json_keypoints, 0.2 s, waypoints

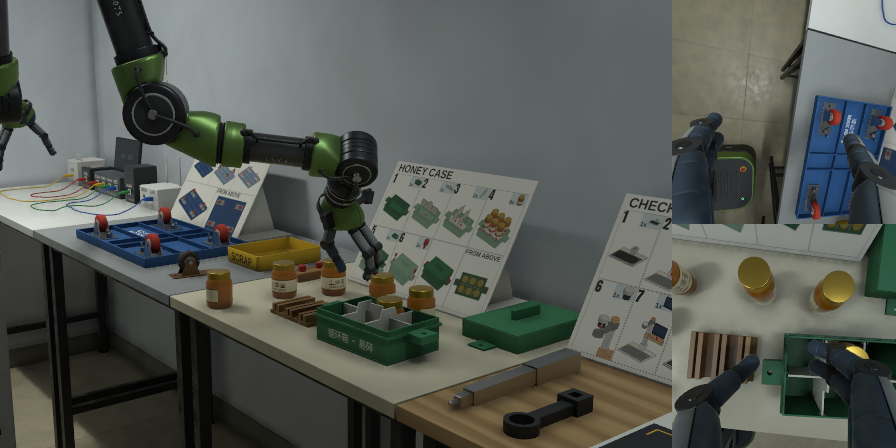R 491 -399 119, 32 1 -95, 13 -99 3, 53, tips 0 -36 146, 12 34 147, -12 34 147. L 301 691 249, 17 17 -97, 99 -2 17, 126, tips 0 75 145, 12 -74 147, -12 -74 147. Base. Camera -557 -1558 507, 64 74 -19, 76 -65 0
{"right": {"points": [452.5, -400.1, 232.5, 486.0, -362.7, 117.6, 495.5, -434.8, 119.9], "thumb": [0.0, -35.6, 145.6], "index": [11.5, 34.0, 146.7], "middle": [-11.5, 34.4, 146.8]}, "left": {"points": [281.0, 670.3, 365.0, 373.3, 689.4, 260.8, 229.3, 692.3, 236.3], "thumb": [0.0, 75.2, 145.4], "index": [11.5, -74.1, 146.5], "middle": [-11.5, -74.1, 146.5]}, "base": [0.0, 0.0, 0.000]}

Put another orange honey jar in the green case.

{"right": {"points": [464.4, -285.1, 233.0, 500.2, -248.7, 118.4, 504.6, -321.5, 119.9], "thumb": [0.0, -35.5, 145.6], "index": [11.5, 33.4, 146.7], "middle": [-11.5, 33.9, 146.8]}, "left": {"points": [281.2, 670.5, 364.7, 373.6, 689.7, 260.7, 229.7, 692.6, 235.9]}, "base": [0.2, 0.2, 0.001]}
